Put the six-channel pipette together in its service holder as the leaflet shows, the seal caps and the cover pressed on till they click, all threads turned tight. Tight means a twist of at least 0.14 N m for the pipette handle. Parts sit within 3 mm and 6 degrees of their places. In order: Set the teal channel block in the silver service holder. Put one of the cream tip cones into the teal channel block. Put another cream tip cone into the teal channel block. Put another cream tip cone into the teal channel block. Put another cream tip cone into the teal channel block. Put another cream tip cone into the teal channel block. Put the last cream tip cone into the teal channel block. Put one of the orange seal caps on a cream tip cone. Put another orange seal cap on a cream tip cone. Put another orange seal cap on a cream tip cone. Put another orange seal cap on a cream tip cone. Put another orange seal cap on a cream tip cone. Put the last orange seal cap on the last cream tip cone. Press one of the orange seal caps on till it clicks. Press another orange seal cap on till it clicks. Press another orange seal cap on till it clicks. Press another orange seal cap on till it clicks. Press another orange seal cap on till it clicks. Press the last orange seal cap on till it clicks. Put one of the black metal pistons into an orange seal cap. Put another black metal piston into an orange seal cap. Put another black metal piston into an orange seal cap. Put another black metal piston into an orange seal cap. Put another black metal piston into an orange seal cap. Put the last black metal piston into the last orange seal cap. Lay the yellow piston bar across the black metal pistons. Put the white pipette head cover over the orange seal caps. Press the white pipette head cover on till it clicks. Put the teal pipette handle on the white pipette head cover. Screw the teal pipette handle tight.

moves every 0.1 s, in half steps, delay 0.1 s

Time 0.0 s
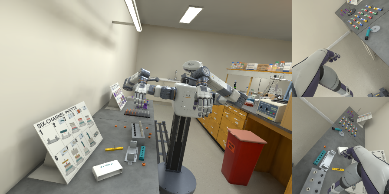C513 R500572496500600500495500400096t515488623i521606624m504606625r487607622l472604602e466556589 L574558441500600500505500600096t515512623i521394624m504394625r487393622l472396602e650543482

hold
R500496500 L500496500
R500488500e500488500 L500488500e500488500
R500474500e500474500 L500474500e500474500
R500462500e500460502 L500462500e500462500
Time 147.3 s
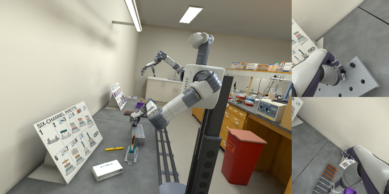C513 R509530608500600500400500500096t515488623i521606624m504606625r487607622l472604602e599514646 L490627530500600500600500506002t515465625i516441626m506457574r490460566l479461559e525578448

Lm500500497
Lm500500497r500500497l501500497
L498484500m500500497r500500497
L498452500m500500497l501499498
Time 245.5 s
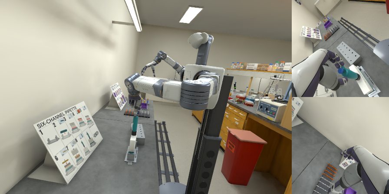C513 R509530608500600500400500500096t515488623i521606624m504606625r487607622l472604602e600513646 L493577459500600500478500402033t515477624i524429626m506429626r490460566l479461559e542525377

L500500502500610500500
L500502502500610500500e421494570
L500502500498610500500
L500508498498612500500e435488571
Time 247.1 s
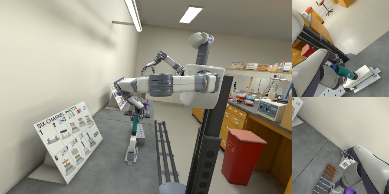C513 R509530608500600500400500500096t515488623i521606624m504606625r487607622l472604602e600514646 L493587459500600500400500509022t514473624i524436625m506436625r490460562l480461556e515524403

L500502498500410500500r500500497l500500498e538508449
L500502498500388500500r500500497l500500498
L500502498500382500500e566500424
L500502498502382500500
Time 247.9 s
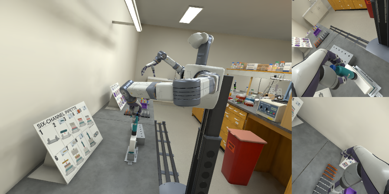C513 R509530608500600500400500500096t515488623i521606624m504606625r487607622l472604602e600514646 L492587459500600499475499403022t514473624i524436626m506436625r490459557l479460552e536525381

L500502498500402502500e557480465
L502502498500412502500
L502502498502416500500r500498499
L502502498502422500500
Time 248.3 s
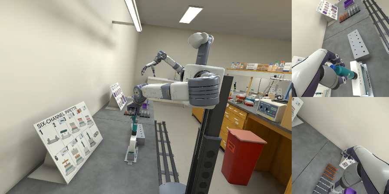C513 R509530608500600500400500500096t515488623i521606624m504606625r487607622l472604602e600514646 L493587459500600499540499408022t515473624i524436625m506436625r490458556l478459551e548521374

L502502500500422500500e516526495
L500502500500418500500e506546500
L500502500500414500500e493558509
L498502500500406502500
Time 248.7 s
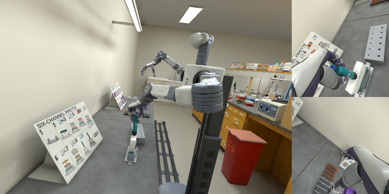C513 R509530608500600500400500500096t515488623i521606624m504606625r487607622l472604602e599514646 L493587459501600500582499443022t515473624i524436625m506436625r490457556l478459551e552525372

L498502500498396500500t503484496m500506498
L498500500500416502500t501492498i499504499m500503499
L500498502500456502500t500501500i500499500m500499500
L500486500498490500500t500502500i500498500m500498500
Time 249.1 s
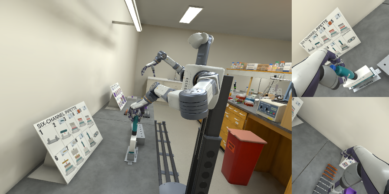C513 R509530608500600500400500500096t515488623i521606624m504606625r487607622l472604602e599514646 L492587459500600500600500498023t514474624i524436625m506436625r490457556l478459551e543534378

L502466500498508498500t501504500i500496500m500496500
L500454500500538500500
L500456500500574500500t500501500
L500464498500596500500i500497500m500498500r500502504l500500503e559436461
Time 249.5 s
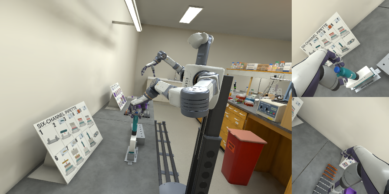C513 R509530608500600500400500500096t515488623i521606624m504606625r487607622l472604602e599514646 L493580459500600500598500483031t515478624i524432625m506432625r490457556l478459551e544532377

L500480498500598500500t500499500m500498500r500501504l500501503e540440477
L498490498502590500500r500502507l501502506e525466486
L498500500502588500500e508490495
L498500498502586500500r500500503l500500503
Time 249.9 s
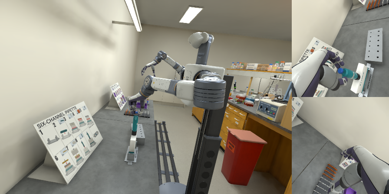C513 R509530608500600500400500500096t515488623i521606624m504606625r487607622l472604602e600513646 L493577459500600499568499426033t515477624i524429625m506430625r490459562l479460556e552522372

L498500500502588500500r500500502l500500502
L500500500502594500500r500500502
L500500502502600500500
L500500502500606500500r500500501l500500501e429506542
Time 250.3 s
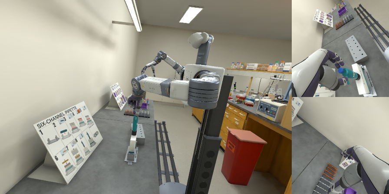C513 R509530608500600500400500500096t515488623i521606624m504606625r487607622l472604602e600513646 L493577459500600500511500401033t515477624i524429625m506430625r490459565l479461559e548523374

L498502502500610500500
L498500500500612500500
L500500500500612500500
L500500500500614500500e423488570
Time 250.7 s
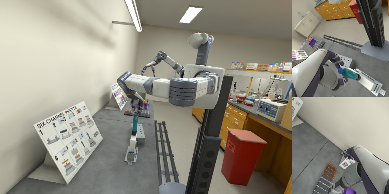C513 R509530608500600500400500500096t515488623i521606624m504606625r487607622l472604602e599514646 L492577459500600500439500421033t515477624i524429625m506430625r490459566l478461560e533525383

L500502500498614500500
L500510500498614502500
L500526502498608500500t500496500i500505500m500504500e449484564
Re502496500 L500542500498572500500e465486545
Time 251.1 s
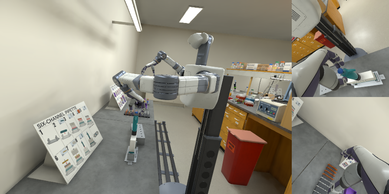C513 R509530608500600500400500500096t515488623i521606624m504606625r487607622l472604602e599514646 L493578459500600501401500487032t515477624i524429625m506430625r490459566l478461560e520524397

L498552498t500496500i500506500m500504500e486502521
L500542498498506500500t500497500i500506500m500504500
L500524496t500501500i500501499m500504500
Lt501497499i499502499m500501499
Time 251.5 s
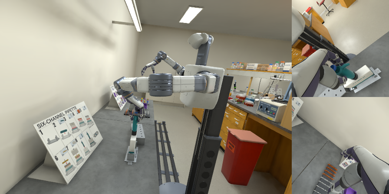C513 R509530608500600500400500500096t515488623i521606624m504606625r487607622l472604602e599514646 L493586459501600500400501510024t514474624i524435626m506435625r490459566l478461560e515524403

L500504500t502489498i499504499m500502499r500500498l501500498
Lt503482496i499507499m500505498r500500497
L500502500t502483496i499508498m499507498l501500497
Lt502483495i498510497m499509497r500500497
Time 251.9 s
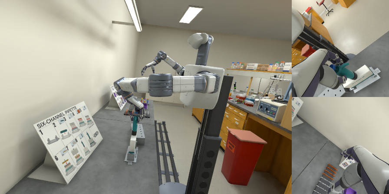C513 R509530608500600500400500500096t515488623i521606624m504606625r487607622l472604602e599514646 L492587459500600500400500510022t515472624i524435626m507434625r490459563l479461558e515524403

L500502500500480502500r500500497l501500498
L500502500500440502500r500500497l500500498
L500502500500406500500r500500497l500500498e542504444
L500502498502390500500
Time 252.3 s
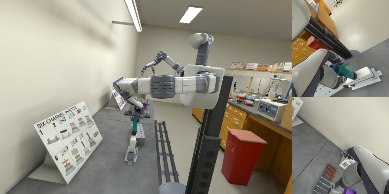C513 R509530608500600500400500500096t515488623i521606624m504606625r487607622l472604602e599514646 L492587459500600500401500484022t514472624i524435625m506435625r490460560l479461555e517525400

L500502498502386500500r500499497l500499498
L500502500502388500500e574500426
L500502500500388500500
L500502500500386500500r499499499l500499499
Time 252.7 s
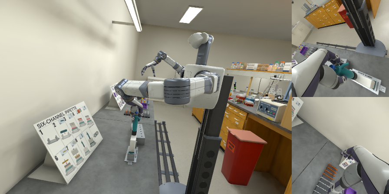C513 R509530608500600500400500500096t515488623i521606624m504606625r487607622l472604602e600514646 L493587459500600500440500420022t514472624i524435625m506435625r491459557l479460552e529525387

L500502498500388500500e578488444
L500502498502394502500
L500502500502402502500r500499499l500499499
L500502500500412500500
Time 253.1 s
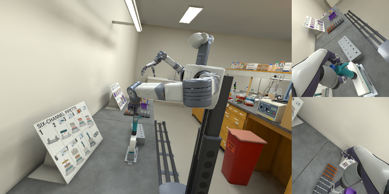C513 R509530608500600500400500500096t515488623i521606624m504606625r487607622l472604602e600514646 L493587459500600499511500401022t514472624i524435625m506435625r490458556l478459552e544523376

L500502500500418500500
L500502500500420500500
L500502500500420500500e516528495
L500502500500420500500e506550502
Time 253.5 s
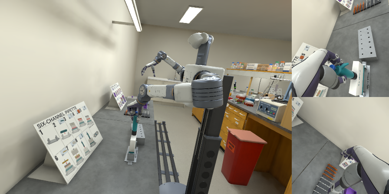C513 R509530608500600500400500500096t515488623i521606624m504606625r487607622l472604602e600514646 L493586459501600500563499422022t514472624i524435625m506435625r490457556l478458551e551522372

L500502498500412502500e493558511
L500502498500402502500
L498500500500414502500t501491498i499505499m500504499
L498498500498450500500t500499500i500501500m500501500
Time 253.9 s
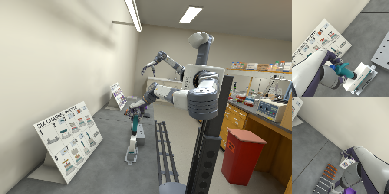C513 R509530608500600500400500500096t515488623i521606624m504606625r487607622l472604602e600514646 L493586459500600500596500473022t514472624i524435625m506435625r490457556l478458551e549531374

L498490500498484500500t500502500i500498500m500498500
L500472498500506500500t500504500i500496500m500496500
L500458498500528500500i500496500
L502456500500558500500e534460477
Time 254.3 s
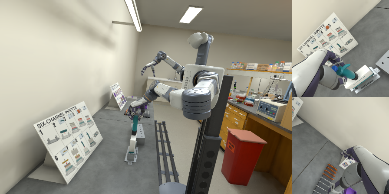C513 R509530608500600500400500500096t515488623i521606624m504606625r487607622l472604602e600514646 L492583459500600500599500483029t514476624i524432626m506432625r490457556l478458551e546533376

L500462500500582500500t501501500i500498500m500498500r500500503l501502502e542458475
L498474498500592500500r500501504l500501503e535470481
L498488498500592500500r500502507l501502505e517484491
L498498500502590500500r500501504l500501503
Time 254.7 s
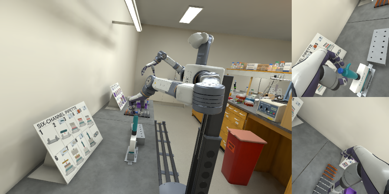C513 R509530608500600500400500500096t515488623i521606624m504606625r487607622l472604602e600513646 L493576459500600499575499434032t515477624i524430626m506430625r490458559l478459553e552526372

L498500500502588500500r500500503l501502503
L498500500502590500500r500500502l501501503
L500500500500596500500m501500500r500500502
L500500502500604500500r500500502
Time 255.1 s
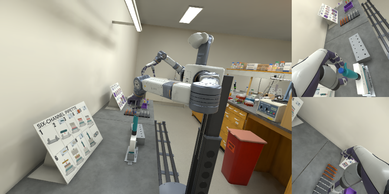C513 R509530608500600500400500500096t515488623i521606624m504606625r487607622l472604602e600514646 L492576459500600500522500402033t515477624i524429626m506429625r490459564l479461558e550526373

L500500502500606500500l500500501e429512544
L500500502500608500500r500501501
L500500500500608500500r500501501
L500500502500608500500e425500564
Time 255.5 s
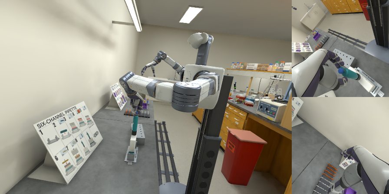C513 R509530608500600500400500500096t515488623i521606624m504606625r487607622l472604602e599514646 L492576459499600500451500413033t515477624i524429626m507430625r490460566l479461559e537529381

L500502500500608500500e429488566
L500502500498608500500
L500512500498606500500e441478567
Re500500500 L500524502498602500500t500496500i500506500m500505500e449450560
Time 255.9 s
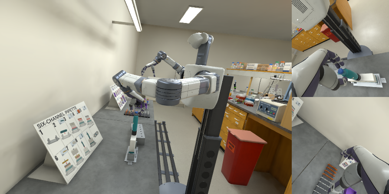C513 R509530608500600500400500500096t515488623i521606624m504606625r487607622l472604602e600514646 L493577459500600501405500470033t515477624i524429626m507430625r490460566l479461559e523528394

L500542500498570500500t500495500e465462543
L500554498498530500500i500506500m500505500e484498523
L500542498t500496500i500506500m500505500
L500522496t500501500i500502499m500502500
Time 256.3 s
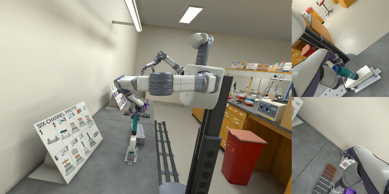C513 R509530608500600500400500500096t515488623i521606624m504606625r487607622l472604602e600513646 L492585459500600500400500510024t514474625i524435626m507435625r490460566l479461559e515524403

L500510498t501493498i499504498m499502499r500500499
Lt503486496i499506498m499504498r500500497l500499498
Lt503480495i499508498m500507497l501500497
Lt503482495m500507497r500500497l501499497
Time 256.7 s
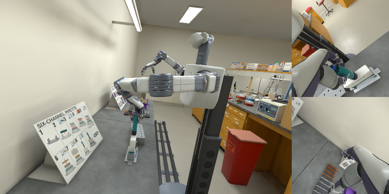C513 R509530608500600500400500500096t515488623i521606624m504606625r487607622l472604602e600513646 L493586459500600500400500510023t514473624i524435625m506435625r490460564l479461558e515524403

Li498510497r500500497l501499497
L500502498500480500500r500500497
L500502500500438500500m500508497r500500497l500500498
L500502498500402502500e544508442
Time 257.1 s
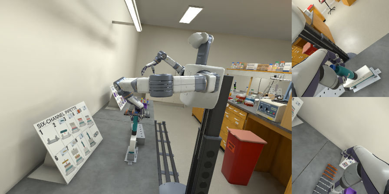C513 R509530608500600500400500500096t515488623i521606624m504606625r487607622l472604602e600513646 L493586459500600500400500501022t514472624i524436625m506435625r490460560l479460554e516524402

L500502498500386502500r500499497l500500498
L500502498502382500500e568498424
L500502498502382500500
L500502498500382500500r499499499l500499499
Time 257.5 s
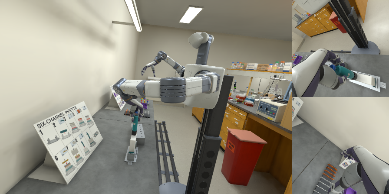C513 R509530608500600500400500500096t515488623i521606624m504606625r487607622l472604602e600513646 L493586459500600500428500431022t514472624i524436625m507435625r490459557l479460552e526525390

L500502498500384500500e585490433
L500502498502388502500
L500502498502398502500r500499499l500499499
L500502498500406500500
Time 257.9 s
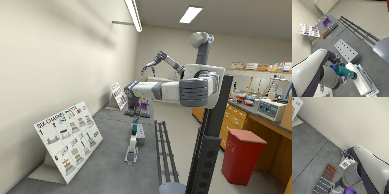C513 R509530608500600500400500500096t515488623i521606624m504606625r487607622l472604602e600513646 L493586459500600499506499400022t514472624i524436625m507435625r490458557l478459551e544523376

L500502498500414500500
L500502500500418500500
L502502500500422500500
L502502500500420502500e514524495
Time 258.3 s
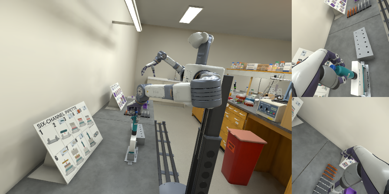C513 R509530608500600500400500500096t515488623i521606624m504606625r487607622l472604602e600513646 L493586459501600499554499416022t514472624i524436625m507435625r490458556l478458551e550522373

L500502500500416502500e504548502
L500502500500410502500e491566511
L498502500500400500500e466572527
L498502500500400500500t503488497i499507498m499505498r500499500
